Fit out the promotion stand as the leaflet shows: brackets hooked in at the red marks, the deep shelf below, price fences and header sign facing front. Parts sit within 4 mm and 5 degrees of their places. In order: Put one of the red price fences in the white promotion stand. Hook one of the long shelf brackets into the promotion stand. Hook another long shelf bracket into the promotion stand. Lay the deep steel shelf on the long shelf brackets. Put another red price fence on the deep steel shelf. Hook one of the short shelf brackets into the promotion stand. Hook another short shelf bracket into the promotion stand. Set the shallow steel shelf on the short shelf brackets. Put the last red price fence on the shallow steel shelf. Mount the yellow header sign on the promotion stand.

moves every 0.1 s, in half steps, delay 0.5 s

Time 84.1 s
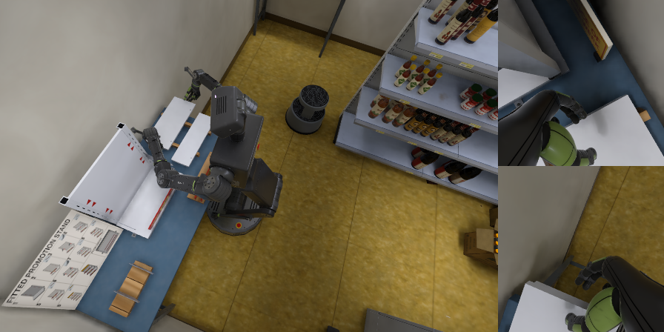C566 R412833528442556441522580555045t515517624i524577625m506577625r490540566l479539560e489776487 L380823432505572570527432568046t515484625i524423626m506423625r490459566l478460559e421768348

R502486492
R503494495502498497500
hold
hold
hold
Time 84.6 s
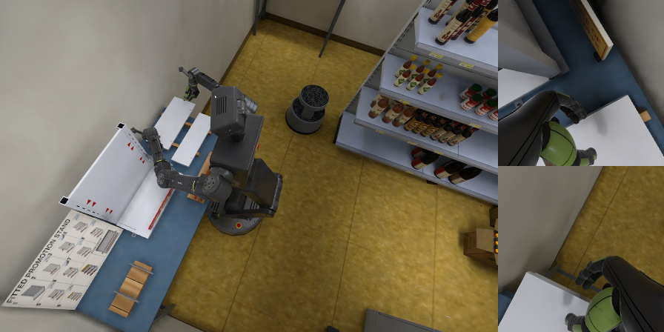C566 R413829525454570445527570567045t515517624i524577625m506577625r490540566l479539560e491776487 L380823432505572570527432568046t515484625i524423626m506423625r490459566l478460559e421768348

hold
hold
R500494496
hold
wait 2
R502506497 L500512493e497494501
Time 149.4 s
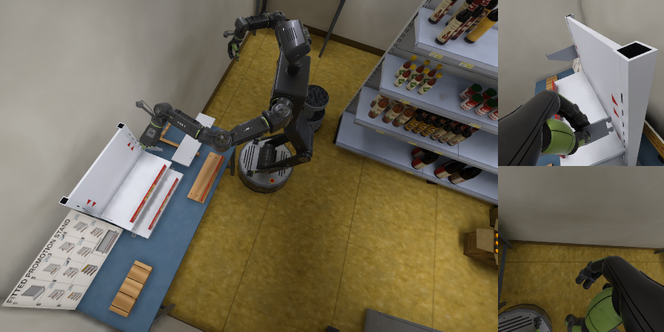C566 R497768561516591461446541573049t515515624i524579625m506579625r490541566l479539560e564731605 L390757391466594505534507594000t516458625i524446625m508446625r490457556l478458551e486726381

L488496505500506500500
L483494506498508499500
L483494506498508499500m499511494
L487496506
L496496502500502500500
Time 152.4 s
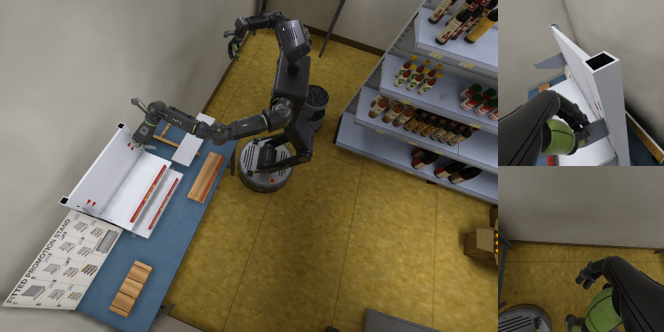C566 R497768560516591461446541573049t515515624i524579625m506579625r490541566l479539560e564731605 L383756394467594505542510590000t515458624i524445625m505447626r490457556l478458551e482725389

hold
L504502500
L502506501
L502508501
L502508501
L503508499
L503504499
hold
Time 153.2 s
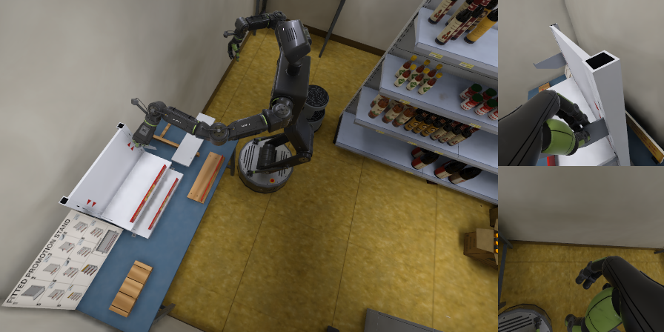C566 R497768560516591461446541573049t515515624i524579625m506579625r490541566l479539560e564731605 L383757394467594505543510590000t515458624i524445625m505447626r490457556l478458551e482725389

L503502499
L506500497
L509500496
hold
Lt499481492i497511496
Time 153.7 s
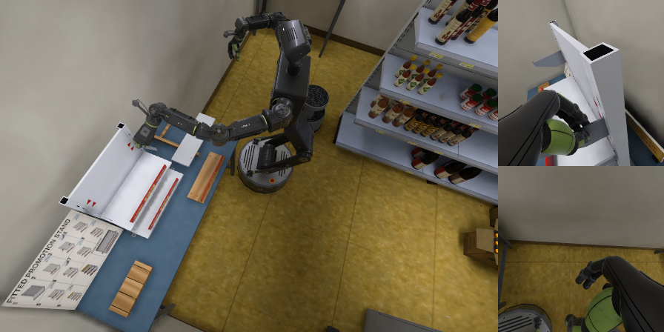C566 R497768561516591461446541573049t515515624i524579625m506579625r490541566l479539560e564731605 L383759394467594505542510590000t515458624i524445625m505447626r490457556l478458551e482727389

hold
hold
L504496498500500500500
hold
hold
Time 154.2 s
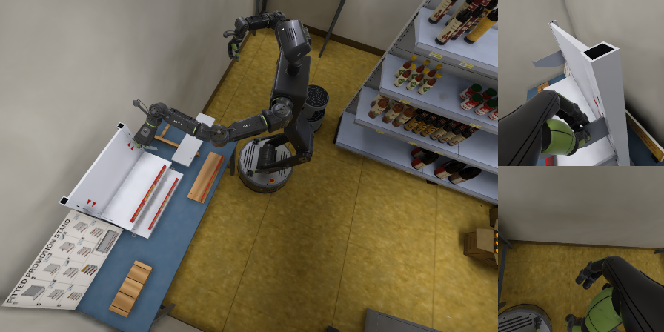C566 R497768561516591461446541573049t515515624i524579625m506579625r490541566l479539560e564731605 L383759394467594505543510590000t516458624i524445625m505447626r490457556l478458551e483727388

hold
L503496499
hold
hold
hold
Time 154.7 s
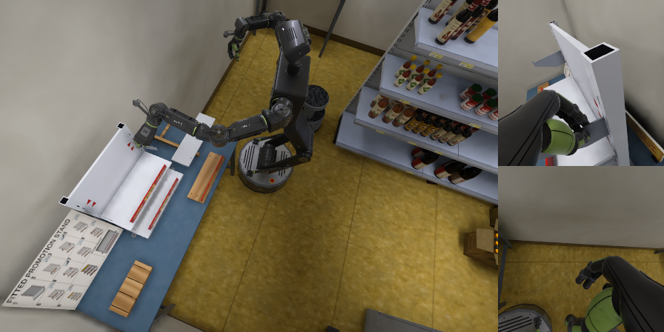C566 R497768561516591461446541573049t515515624i524579625m506579625r490541566l479539560e564731605 L383759394467594506543510590000t515458624i524445626m505447626r490457556l478458551e483727388

hold
hold
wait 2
R498500499 L506498497t499483493i498510496m500509495
R497504498499502502500 L509500496t499492497i499505498m500504498
R495506497497504501500 Lt500501500i500499500m500499500
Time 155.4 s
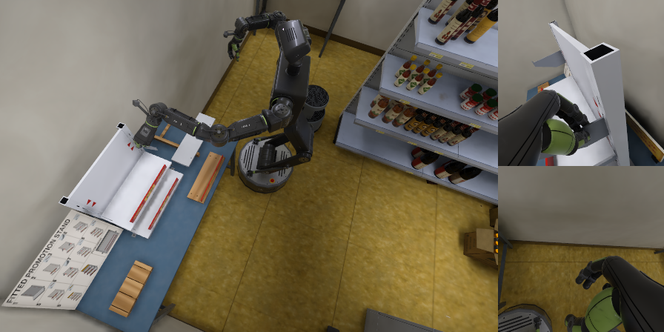C566 R497768561516591461446541573049t515515624i524579625m506579625r490541566l479539560e564731605 L383759394467594505543510590000t515458624i524445626m505447626r490457556l478458551e483727388

R495506497497504501500 Lt500502500i500497500m499497500
R492506498497504501500 Lt499504500i500496500m499496500
R492508498497504501500 L504498498501500498500t499512500i500489500m500489500r500501502l500501501
R490510497497506501500 Li500492500m501491500r500502506l501502505
R488512497497506501500 L502496501500500500500i500496500r500501504l500501503
R483514497497506501500 L502486501t500502500r501503504l501501506
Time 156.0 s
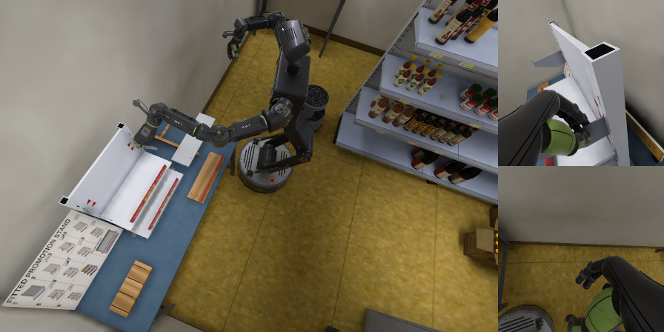C566 R495769560515590460447542574049t515515624i524579625m506579625r490541566l479539560e563732605 L383759394467594505543510590001t516460625i524443626m505445626r490457556l478458551e483727387

R481516496495508501500t500505500i500495500m500496500 L503472499r500502504
R481518493495510501500 L503454499
R480522495495510501500i500495500m500496500 L504446505t500505500i500495500m500496500r500500502
R476524493495510501500t499500500i500499500m500500501 L511456520501498494500t500513500i500487500m500488500r500500502l500500501
R474526492494512503500t500510499i499495499m500495499r500500499l500500499 L516480540505494487500
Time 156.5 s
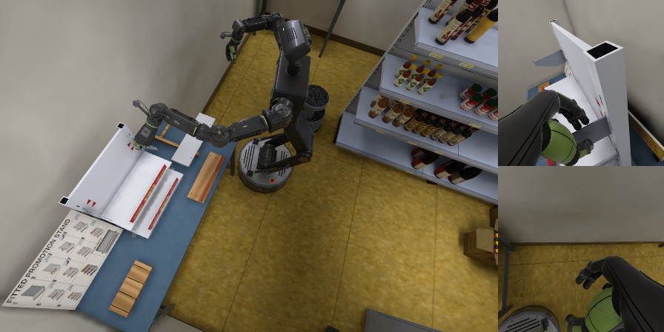C566 R491772560512589456451544575049t515515624i524579625m506579625r490541566l479539560e561734604 L384758394468594505543510590021t515471625i524435626m506435626r490459561l478460555e483726388

R474526492494512503500t500502500i500498500m500497500r500500501l500500501 L523520557507492483500
R473526494492512502500t501512498i499493499m500493498r500500499l500500499 L528556567508492482500r500499501
R474528492492512502500t500497501i500501501m500501501r500500501l500500501 L531574566509492480500
R476528489494512503500 L532576565511492481500
R476526489495512501500m500503501 L537576563513492485500e492530526
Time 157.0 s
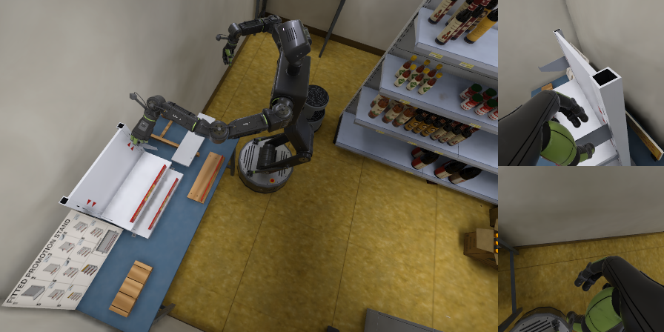C566 R486778558508587451457547577040t515520624i524574625m506575625r490541566l479539560e558737603 L385749397470595506542507591037t515479625i524427626m506427626r490461565l478460559e482722390

R478526490493512500500 L540574562517492487500e498532515
R476528489494512503500 L544574560520492489500e502538504
R476528489494512503500 L547574559524492491500
R478526490494512503500 L549572556526492492500
R479526488494512503500 L552572558527494493500
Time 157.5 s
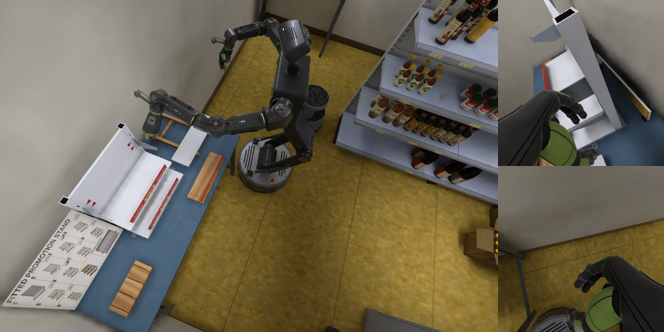C566 R478786556500583445464552578034t515523624i523572626m506572625r490541566l478539560e554741601 L392765414486598513535493594046t515484625i524422626m506423626r490460566l478460559e479727400

R481524489495510501500 L553572556529494494500
R483522490495510501500 L554570554529492494500
R485518489495508501500 L556570555531492495500
R489518491495508501500 L558570556533492496500
R491514492496506502500 L554566550530492496500e527550481
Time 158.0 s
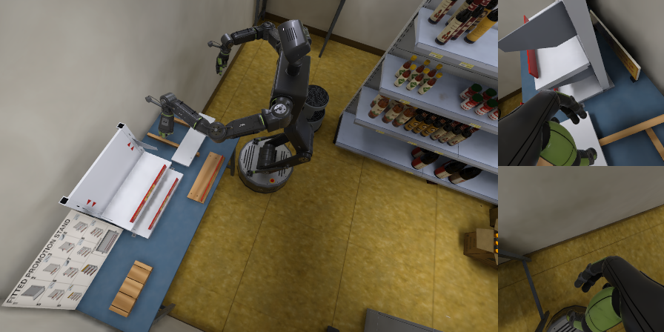C566 R470794553492579439473557577035t515522624i523572626m506573625r490541566l478539560e549747598 L406787433493594534526469591046t515484625i524422626m506423626r490460566l478460559e481741398

R494510494497504501500 L548558544527492497500e525542484
R495506497497504501500 L540544535523494497500
R496504495 L526528522515496497500
R498502496 L515512511507498500500
hold
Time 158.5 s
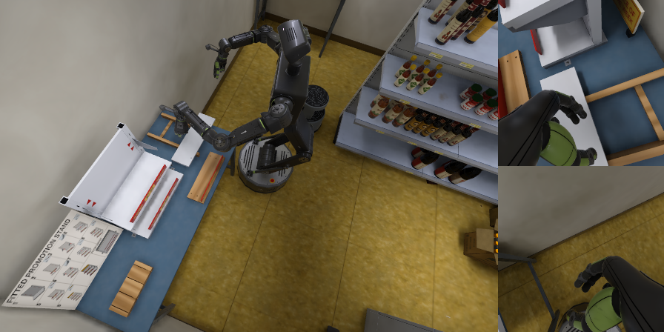C566 R466800550487576436478561576035t515522624i523572626m506573625r490541566l478539560e547750596 L420806449493581558517444581046t515484625i524422626m506423626r490460566l478460559e488756393

hold
hold
hold
hold
L502498497
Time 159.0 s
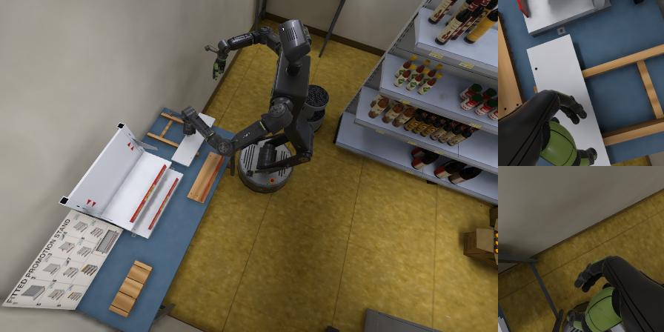C566 R464801550485575435479562576035t515522624i523572626m506573625r490541566l478539560e546751596 L426813456492574567514434574046t515484625i524422626m506423626r490460566l478460559e491761391

hold
L502500497
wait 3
B499503499
B497513497
B494526493
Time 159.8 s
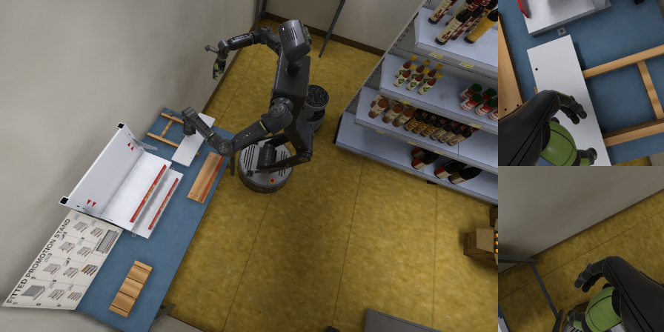C566 R464801550485575435479562576035t515522624i523572626m506573625r490541566l478539560e546751596 L426813455492574567514435574046t515484625i524422626m506423626r490460566l478460559e491762391

B492539489
B490549486
B488556484
B488558483
B488557483
B489552485
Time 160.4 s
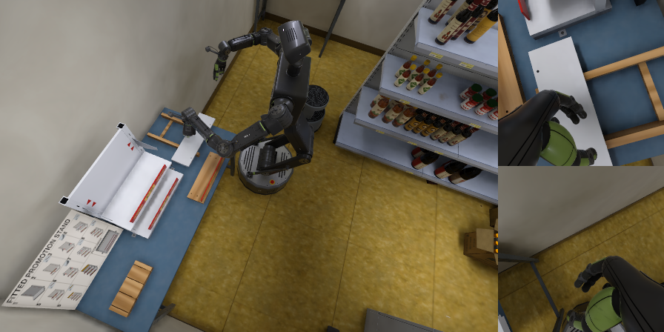C566 R465801547485574435480562576035t515522624i523572626m506573625r490541566l478539560e548751591 L426813452493575566515435575046t515484625i524422626m506423626r490460566l478460559e491762386

B491545487
B493533490
B495520494
B498510497
B500512493
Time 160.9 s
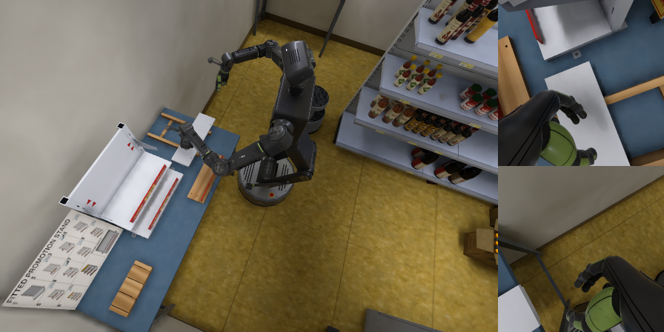C566 R471801520480575437485561577035t515522624i523572626m506573625r490541566l478539560e556751557 L426813428497574567519434573046t515484625i524422626m506423626r490460566l478460559e485762357

B501525483
B502539474
B502545472
B501543474
B500532480
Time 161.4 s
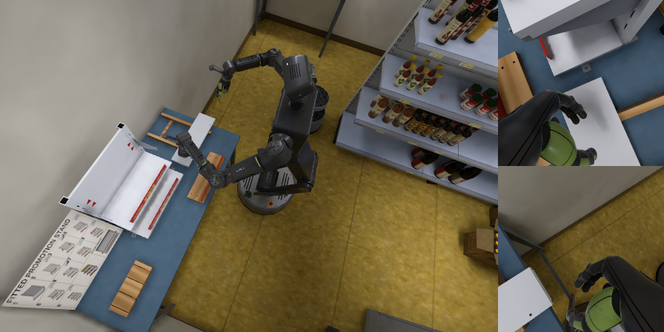C566 R473801509479575437487561578035t515522624i523572626m506573625r490541566l478539560e559751547 L425813418499574567521434572046t515484625i524422626m506423626r490460566l478460559e483762349

B500516489
hold
L508494514
hold
hold
